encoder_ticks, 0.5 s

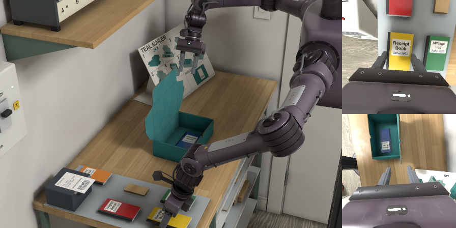R joints 85 45 -84 73 -76 17 37, 588 -202 231, 5 43 -90, 99 -12 -1, 45. L joints 54 82 -89 95 -35 -9 92, 452 452 43, 34 -4 -94, -11 -99 0, 67. Torso joints 850. Base. Camera 47 1624 1199, 27 -81 -53, -95 -31 -1
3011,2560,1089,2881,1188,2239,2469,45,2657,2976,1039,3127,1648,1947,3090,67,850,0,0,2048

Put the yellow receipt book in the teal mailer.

3011,2558,1089,2879,1188,2239,2468,45,2706,3006,1093,3240,1531,1981,2942,58,850,0,0,2048
